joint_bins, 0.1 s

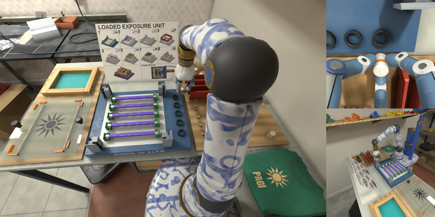R joints -12 14 -11 100 4 67 31, 482 16 89, -2 1 -100, 85 -53 -2, 14, tips 0 -15 145, 13 8 146, -13 8 145. Torso joints 363. Base. Head -5 53. Camera 14 145 579, 60 -5 -80, -9 -100 0

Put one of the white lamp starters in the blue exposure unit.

126 130 129 128 128 126 132 1 128 128 128 128 128 128 128 128 128 128 128 128 128 128 128
